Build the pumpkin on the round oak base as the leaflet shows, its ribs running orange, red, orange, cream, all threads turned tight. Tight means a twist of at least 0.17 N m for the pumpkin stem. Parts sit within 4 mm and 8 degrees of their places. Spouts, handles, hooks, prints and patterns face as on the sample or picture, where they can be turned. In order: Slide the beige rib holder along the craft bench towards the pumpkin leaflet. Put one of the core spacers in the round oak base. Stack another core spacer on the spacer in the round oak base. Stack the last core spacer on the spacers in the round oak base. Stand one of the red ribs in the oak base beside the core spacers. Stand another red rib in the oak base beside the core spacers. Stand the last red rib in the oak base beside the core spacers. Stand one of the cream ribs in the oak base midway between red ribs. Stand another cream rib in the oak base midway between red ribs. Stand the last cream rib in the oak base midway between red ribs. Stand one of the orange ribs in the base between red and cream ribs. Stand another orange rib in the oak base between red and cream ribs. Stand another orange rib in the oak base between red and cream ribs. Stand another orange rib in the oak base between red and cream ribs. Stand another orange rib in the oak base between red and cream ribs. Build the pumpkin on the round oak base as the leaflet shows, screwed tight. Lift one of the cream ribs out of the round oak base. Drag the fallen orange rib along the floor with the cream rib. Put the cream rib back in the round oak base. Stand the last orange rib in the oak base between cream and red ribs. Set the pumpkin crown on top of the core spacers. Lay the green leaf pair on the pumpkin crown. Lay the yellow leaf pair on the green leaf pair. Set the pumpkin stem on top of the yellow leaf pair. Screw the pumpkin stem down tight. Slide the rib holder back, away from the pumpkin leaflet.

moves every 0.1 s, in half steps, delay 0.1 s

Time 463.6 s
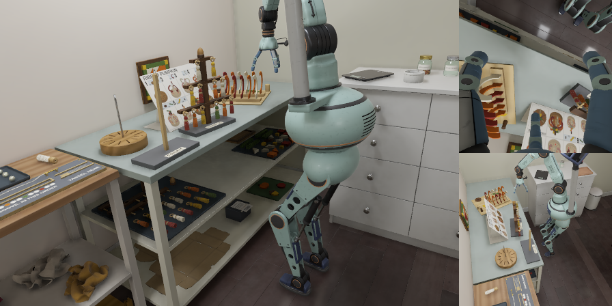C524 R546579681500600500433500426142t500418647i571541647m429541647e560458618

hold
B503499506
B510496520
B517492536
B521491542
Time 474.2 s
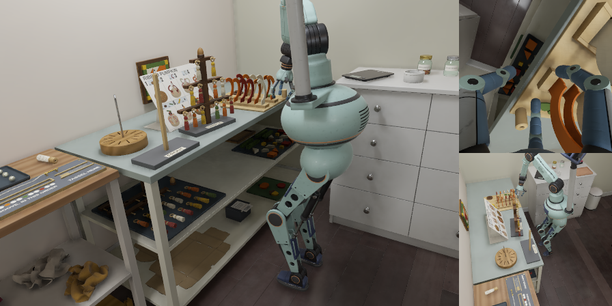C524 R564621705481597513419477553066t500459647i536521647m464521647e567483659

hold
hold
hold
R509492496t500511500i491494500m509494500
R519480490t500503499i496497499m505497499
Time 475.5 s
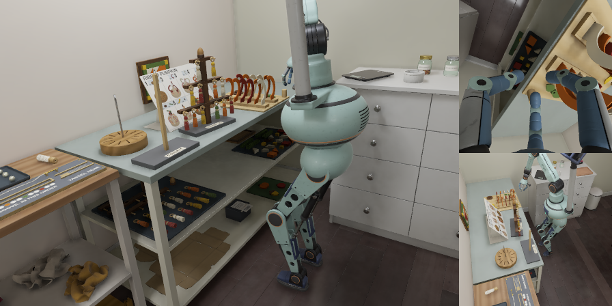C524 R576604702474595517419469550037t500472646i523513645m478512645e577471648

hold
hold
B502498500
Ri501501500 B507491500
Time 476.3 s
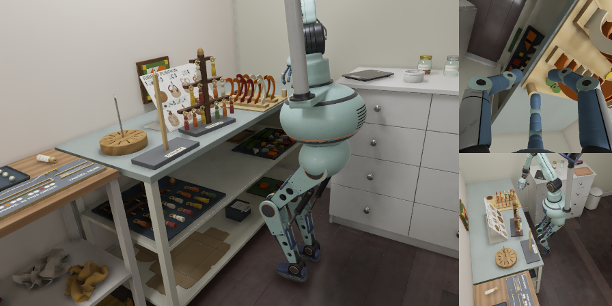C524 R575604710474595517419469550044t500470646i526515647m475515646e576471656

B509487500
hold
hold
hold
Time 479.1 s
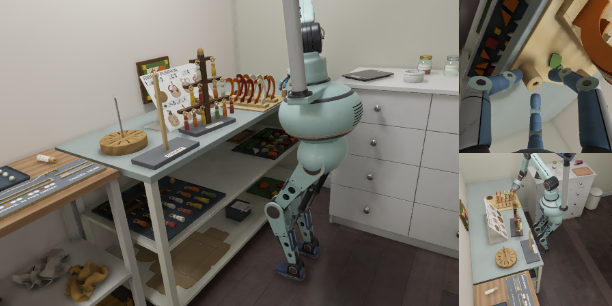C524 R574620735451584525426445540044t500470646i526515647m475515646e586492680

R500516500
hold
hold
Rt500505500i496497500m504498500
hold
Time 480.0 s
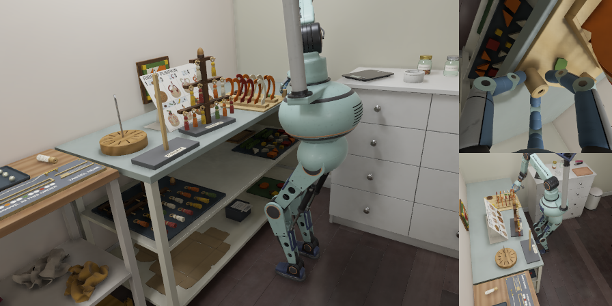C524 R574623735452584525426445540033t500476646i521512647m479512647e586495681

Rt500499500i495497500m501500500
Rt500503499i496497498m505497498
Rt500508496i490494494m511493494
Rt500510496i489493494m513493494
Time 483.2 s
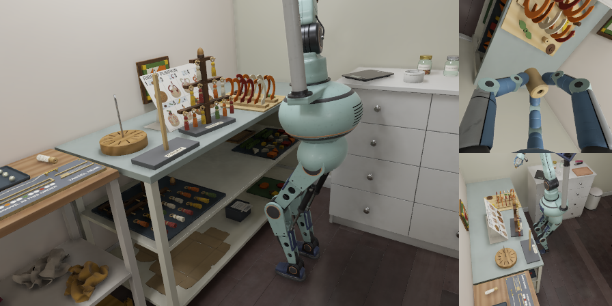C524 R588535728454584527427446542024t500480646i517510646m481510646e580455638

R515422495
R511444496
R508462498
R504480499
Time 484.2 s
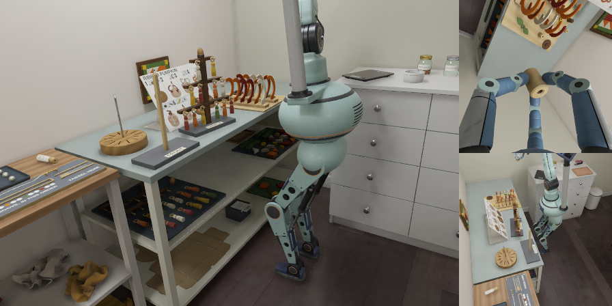C524 R590521727453584527427446542024t500480646i517510646m481510646e579454635

B500500520
B500500526
B500500531
B500500537
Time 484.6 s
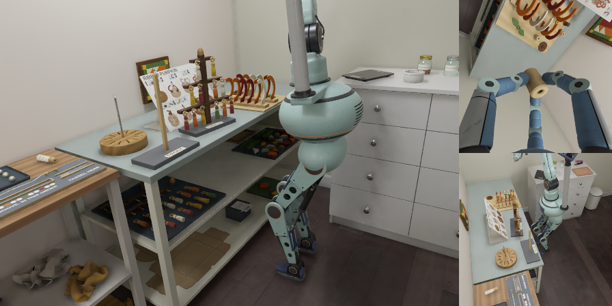C524 R582521728452584523424446537024t500480646i517510646m481510646e577454636

B500500543
B500500547
B500500552
B500500556
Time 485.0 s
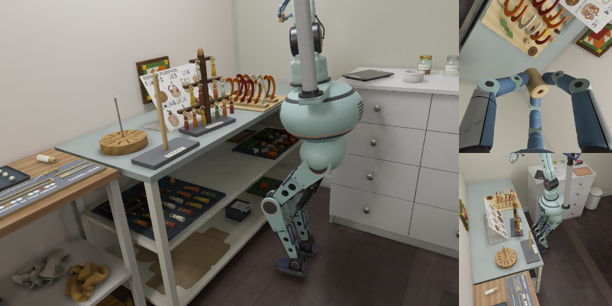C524 R567521728449584518421446528024t500480646i517510646m481510646e574454636

B500500561
B500500564
B500500569
B500500571
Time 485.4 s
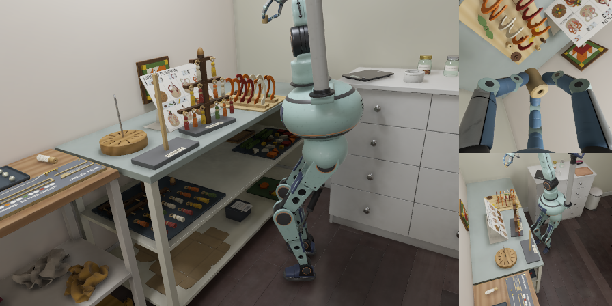C524 R542521725447584507416446511024t500480646i517510646m481510646e566454636

B500500574
B500500577
B500500581
B500500583
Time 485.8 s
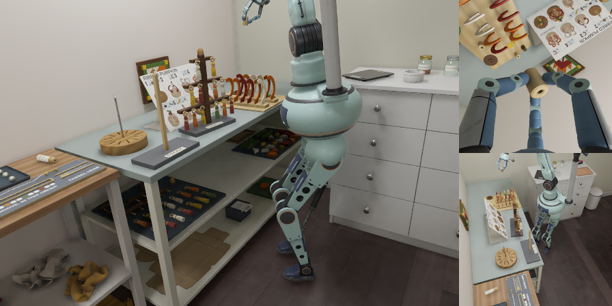C524 R518521717446584496416446495024t500480646i517510646m481510646e560454635

B500500583
B500500584
B500500585
B500500586
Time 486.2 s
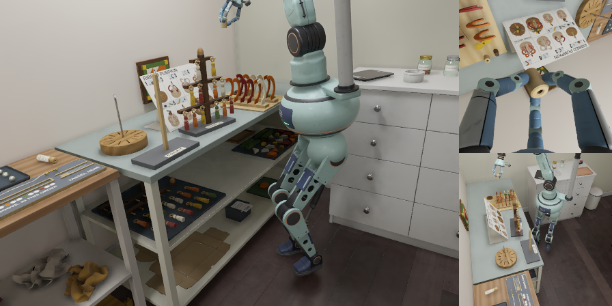C524 R491521701449584483420446474024t500480646i517510646m481510646e553454632

B500500584
B500500585
B500500584
B500500583
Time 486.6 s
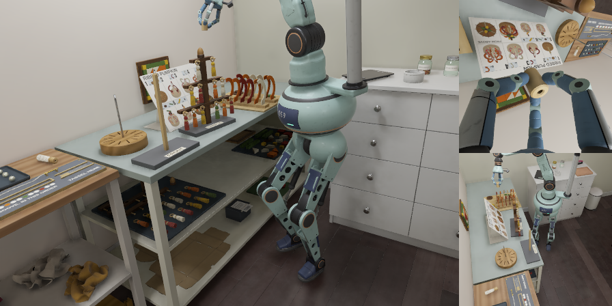C524 R467521674456584469431446452024t500480646i517510646m481510646e545454625

B500500582
B500500580
B500500576
B500500575
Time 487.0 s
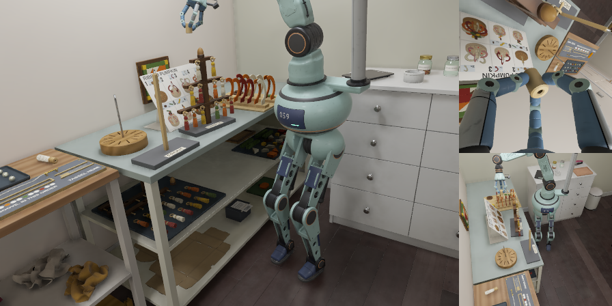C524 R453521647465584459445446436024t500480646i517510646m481510646e540454618

B500500571
B500500568
B500500564
B500500560
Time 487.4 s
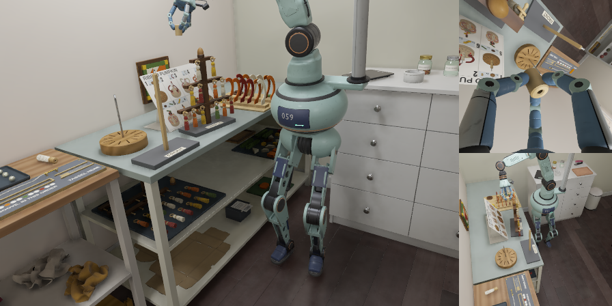C524 R447521624473584454458446427024t500480646i517510646m481510646e538454613

B500500555
B500500551
B500500545
B500500540
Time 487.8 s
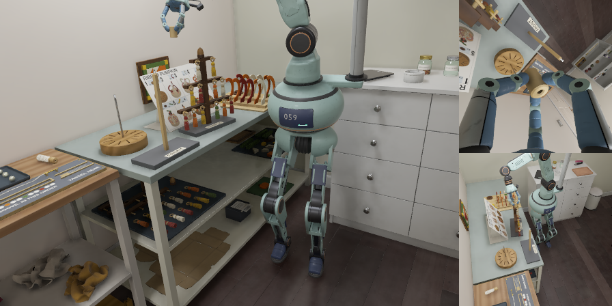C524 R445521603482584450471446421024t500480646i517510646m481510646e537454608

B500500535
B500500530
B500500524
B500500519
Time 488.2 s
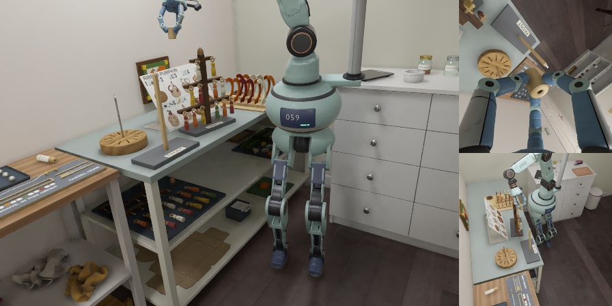C524 R446521589487584448479446418024t500480646i517510646m481510646e537454604

B500500512
B500500507
hold
Rt499511495i486494493m518492491
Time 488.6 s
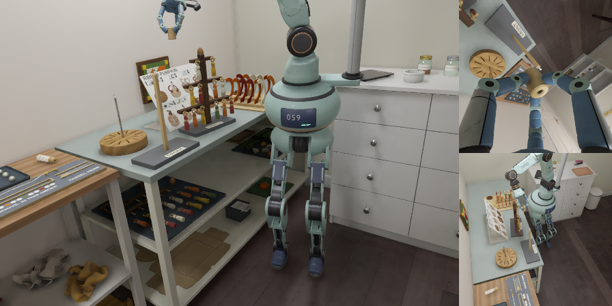C524 R446521584489584447483446417024t500480646i517510646m481510646e537454603

hold
hold
R484506499502506500500
R465512501504512497500
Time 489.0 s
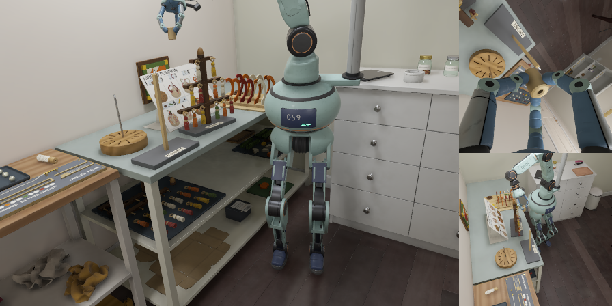C524 R446521584489584447482446417024t500480646i517510646m482510646e537454603

R443520499504520497500
R424528498506526497500
R410534497506530499500
R404538498506534499500
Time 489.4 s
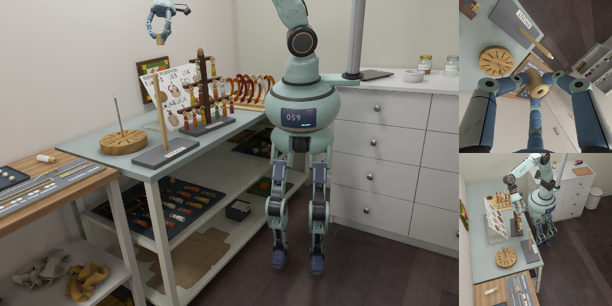C524 R432526584483587453468450420024t500480646i517510646m482510646e529457603

R402540498504536499500
R402540498502538502500
R402542498502536502500
R404544498502536502500
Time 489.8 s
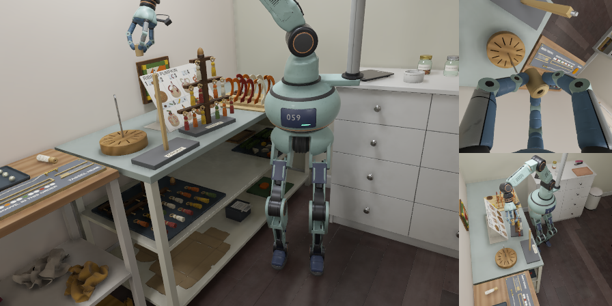C524 R411534584473588461447452429024t500480646i517510646m482510646e515466603

R406552498501536504500
R412558499499534504500
R421566501499530504500
R431574501499526504500
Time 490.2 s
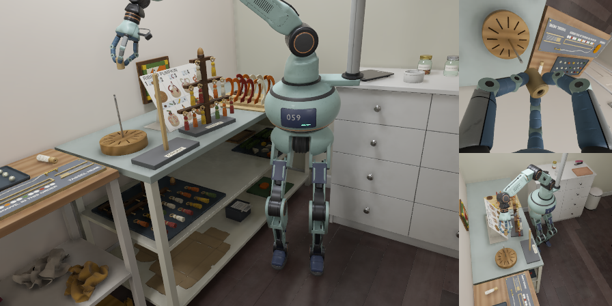C524 R389548584462588470431452446024t500480646i517510646m482510646e498482601

R451574499499518504500
R471570499501510504500
R488556500
R498538500500502502500
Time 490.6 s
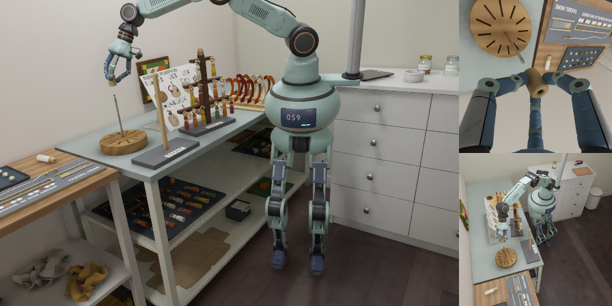C524 R381561584458587474427451453024t500480646i517510646m482510646e493490601

R500520500
hold
hold
hold
R502502500
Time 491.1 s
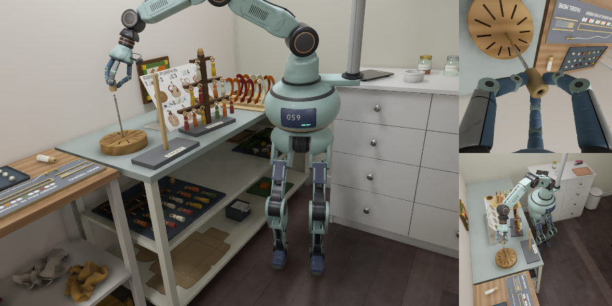C524 R381565584458587474427450453024t500480646i517510646m482510646e492491600

R502506500500500498500
R500510498
R500512498500500498500
R500510498500500498500
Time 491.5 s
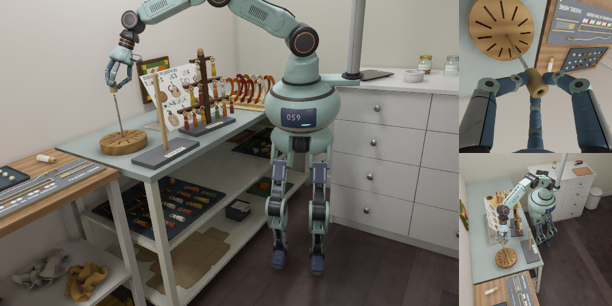C524 R381567584459587474426451453024t500480646i517510646m482510646e491492600

R500510500
R500510500
R500512500
R500512500
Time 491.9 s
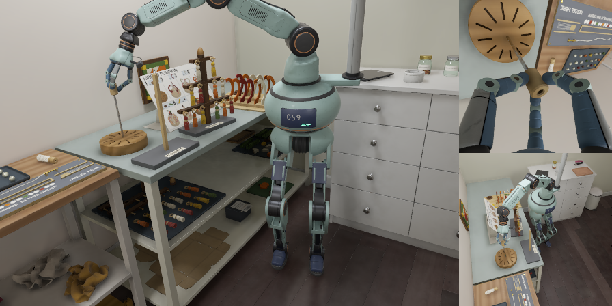C524 R381569584459587474426451453024t500480646i517510646m482510646e491493600

R500512500
R500508500
hold
hold
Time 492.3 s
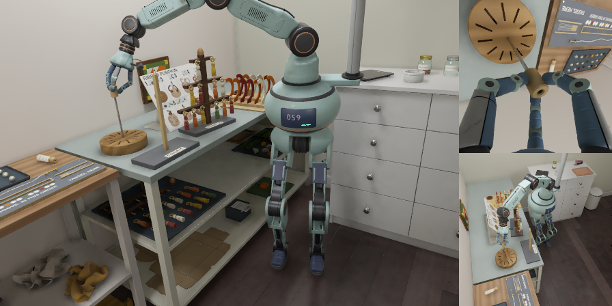C524 R381571584459587474426451453024t500480646i517510646m482510646e490494600

hold
R502518500
R502536500
R500554500t499511495i486495493m517492492
R502564500
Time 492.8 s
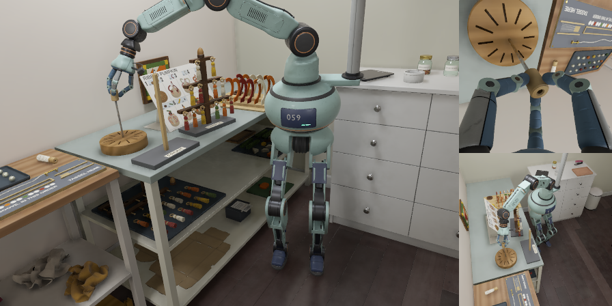C524 R381576584459587474426451453024t500481645i517510646m482511646e490495600

R504570499
R502570500t499509496m517491492
R502570500
R502570500
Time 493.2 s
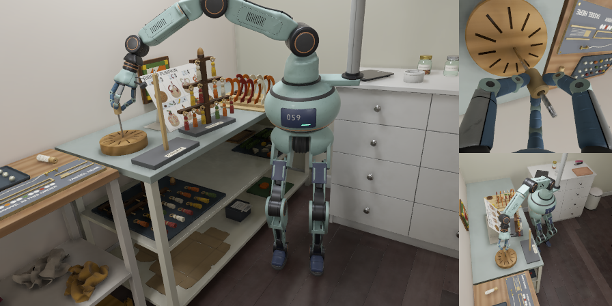C524 R381590584459587474426451453024t500482645i516511646m481511647e487501600

R502568500
R502570500
R502566500
R502558500
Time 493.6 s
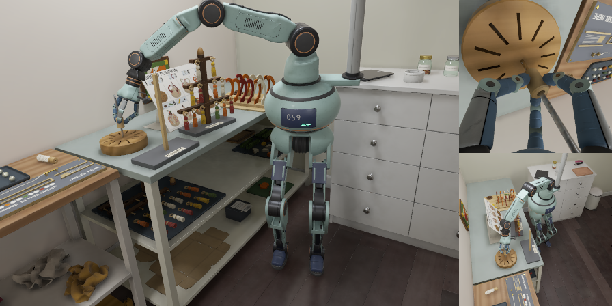C524 R381605584459587474426451453024t500482645i516512646m481511647e483509600

R502546500t499508496m518491490
R502532500t499508496
R502516500t499508496i486493493m518492491
R502506500t499508496
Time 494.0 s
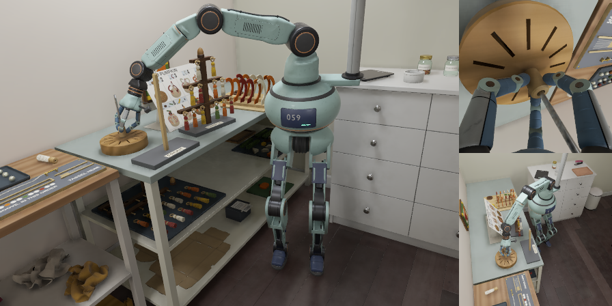C524 R381614584459587474426451453024t500482645i516511646m481511646e481515600

Rt499508496
Rt499508496
Rt499506498i489495496m514494494
Rt500502499i496498498m505498498
Rt500499500i501501500m499501500
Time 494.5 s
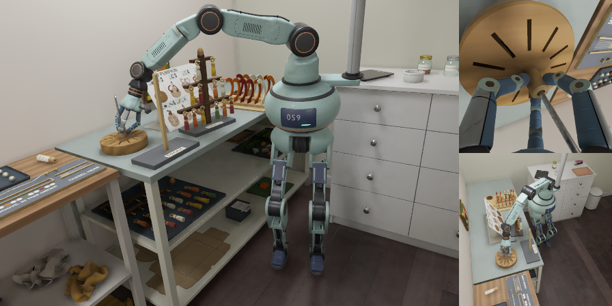C524 R381614584459587474426451453024t500482645i517511646m481511646e481515600

Rt500497500i502502500m497502500
Rt500495500i504503500m496502500
Rt500493501i506503500m495502500
Rt500494501i505502500m497501500
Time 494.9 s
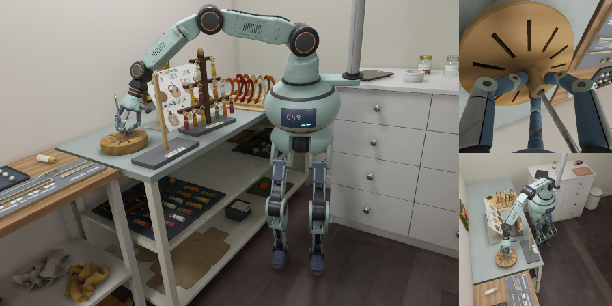C524 R381614584459587474426451453033t500477645i520514646m477513647e481515600

Rt500496501i504500500
hold
hold
R502498500t500499500
R512492508
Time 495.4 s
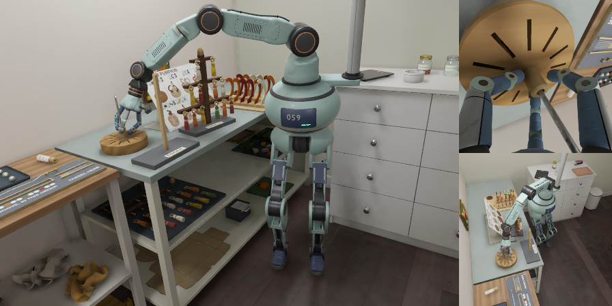C524 R381614584459587474426451453040t500472646i525514646m475514647e481515600

R523482516
R533472522
R538466527t500498500i501501500m499501500
R538448540502500498500
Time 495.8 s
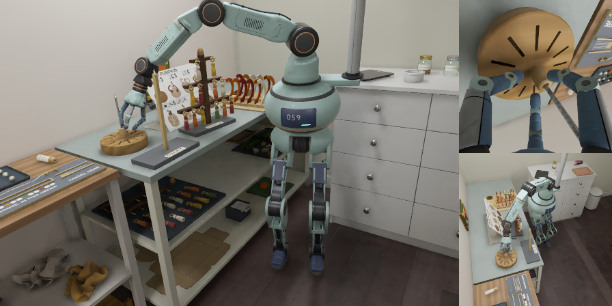C524 R387610587459587473426451453041t500472646i525514646m475514647e484508600

R534432549501498496500m499501500
R531420555499498494500
R530416561498498492500
R531416565498496492500
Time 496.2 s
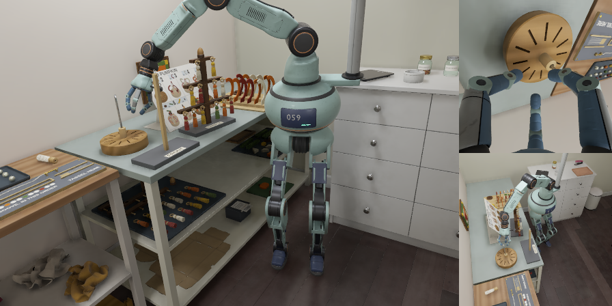C524 R395592600462588473425453452044t500470646i526515646m474515647e492491607

R531416567499496494500
R534420569499498494500
R534422571499498494500
R539428574499496494500
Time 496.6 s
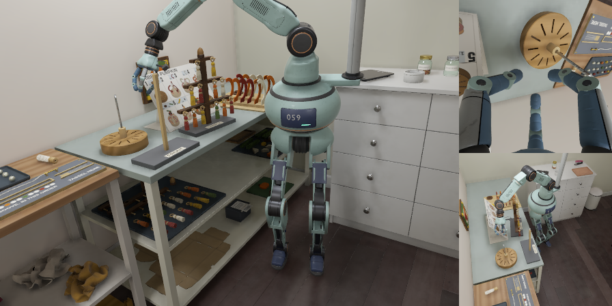C524 R403575615466589471425456451044t500470646i526515646m474515647e499480614

R541436578499496496500
R546444583499496496500
R553452584500496498500
R557466585500496498500
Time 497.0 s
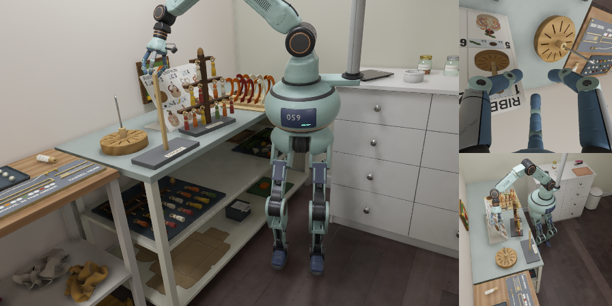C524 R412563630468590470425457450044t500470646i526515646m474515647e505475620

R561480586500496498500
R564490590498496500500
R566498589498496502500
R569506584500496502500
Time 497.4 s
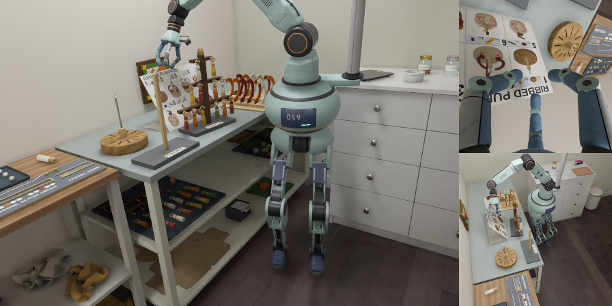C524 R425559649469589468427456448044t500470646i526515646m474515647e513470628

R571512584500496502500
R571516582498496502500
R571518582498496502500
R571520582500496502500
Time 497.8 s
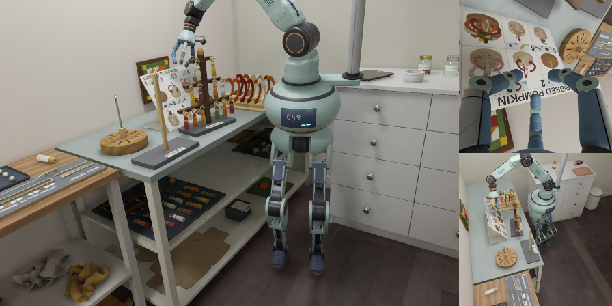C524 R443563669467588466430453446044t500470646i526515646m474515647e520468639

R570520580500496502500
R572520580500496502500
R572518580500496502500
R573518582500496502500
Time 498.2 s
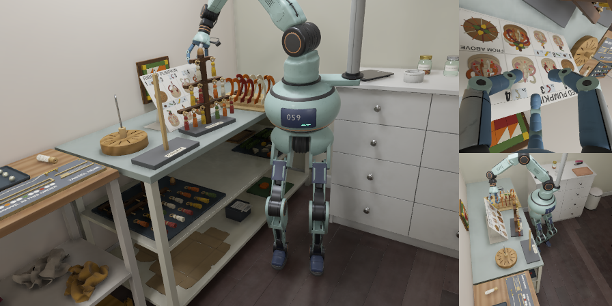C524 R456566685466587465432452444044t500470646i526515646m474515647e524469646

R573516582499496504500
R575516581
R573514582500498502500
R573514582500496502500
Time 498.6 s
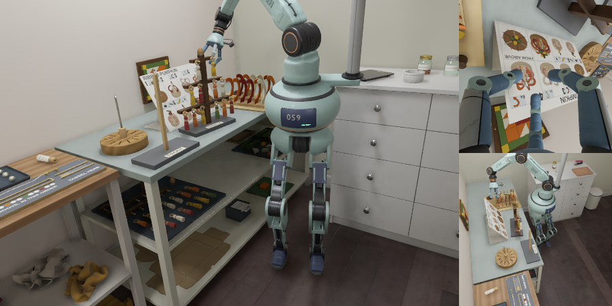C524 R475570705465586464435449443044t500470646i526515646m474515647e532473661

R572516580500496502500
R575518581500496502500
R574518579498498502500
R572522580498498502500
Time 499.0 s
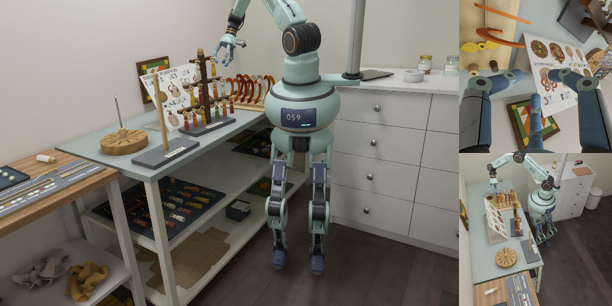C524 R491573722464585462438448441044t500470646i526515646m474515647e539481674

R572524580500498502500
R572530578500496502500
R571536574500496502500
R568546570500498502500
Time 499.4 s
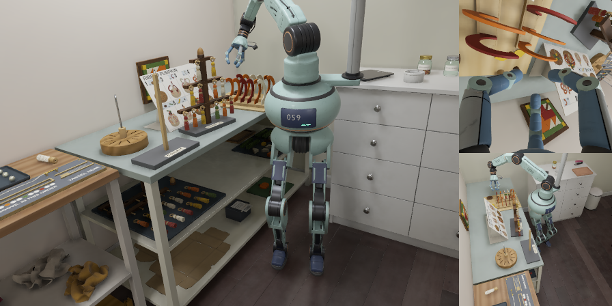C524 R504579737464584461440446440044t500470646i526515646m474515647e545489683

R563554565500498502500
R556562557500498502500
R546568546
R535566534
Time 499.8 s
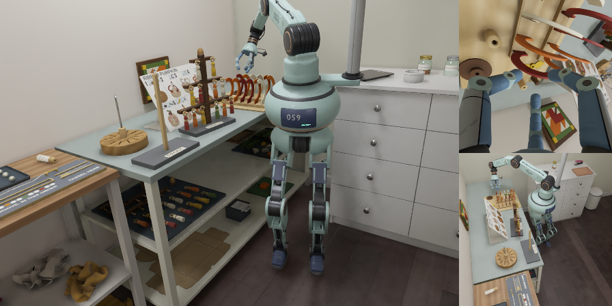C524 R518591750463584460442445440044t500470646i526515646m474515647e553506694

R527566523
R519564517502500502500
R512560512
R505550507
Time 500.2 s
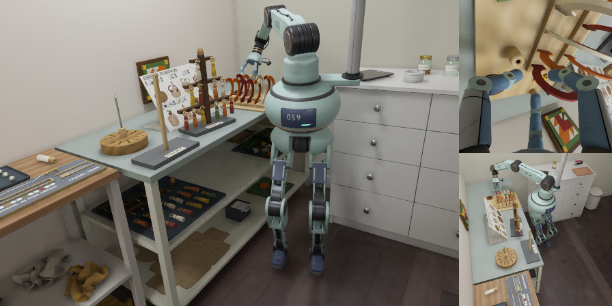C524 R523605755462584460443445439044t500470646i526515646m474515647e556521699

R502538502
R500520500
hold
hold
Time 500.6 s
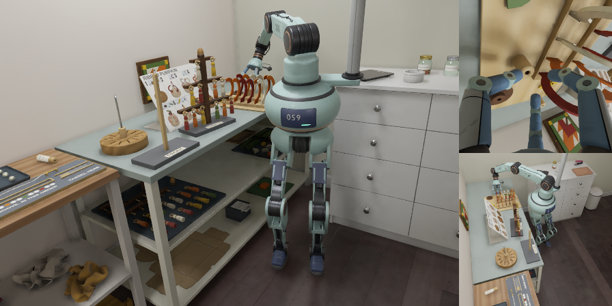C524 R524612756462584460442445439044t500470646i526515646m474515647e557527701

hold
R498514500
R498530502
R498538502
R500542500
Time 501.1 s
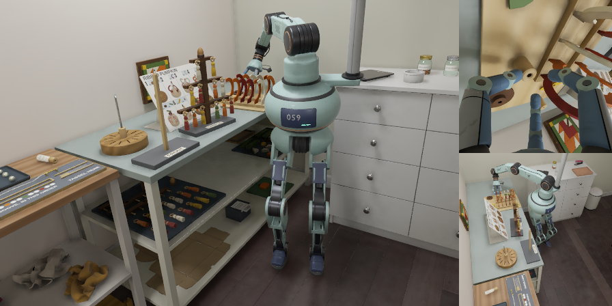C524 R523616756463584461442446439044t500470646i526515646m474515647e557532701

R500536500
R500528500
R500514500
hold
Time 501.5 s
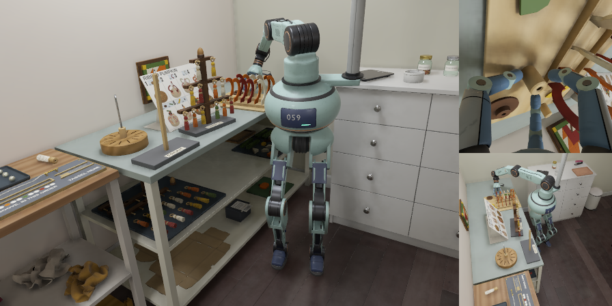C524 R523622756462584460442445439044t500470646i526515646m474515647e557537702

R500500500
Rt500505500i496498500m504497500
hold
Rt500505500i496498500m504497500
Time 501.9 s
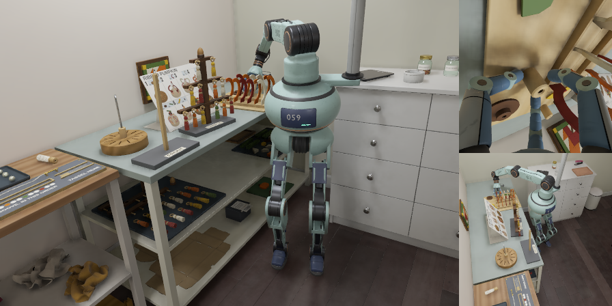C524 R523623756462584461442446439040t500472646i524514646m476514647e557537702

Rt500505500i496498500m505498500
Rt500505500i496497500m505498500
Rt500505500i496497500m505498500
Rt500501500i500499500m501499500
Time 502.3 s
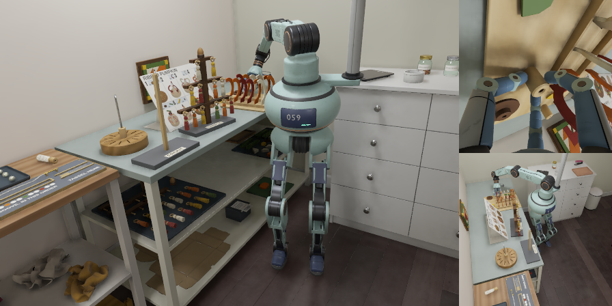C524 R523623756462584461442446439029t500478647i520512647m480512647e557537702

Rt500504498i494496497m507496497
Rt500509496i487493494m513492493
Rt500513494i483491491m517490491
Ri484492492
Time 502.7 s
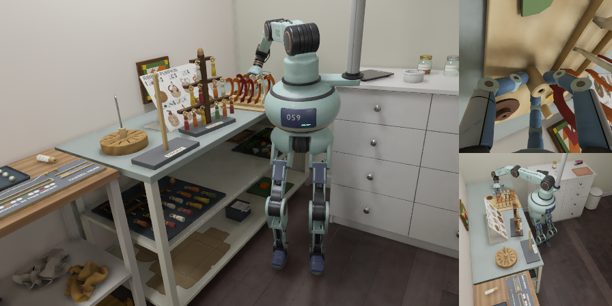C524 R523623756462584461442446439026t500479646i519510646m482510646e557537702

R500494500m515492492
R500486500
R500478500
R500474500
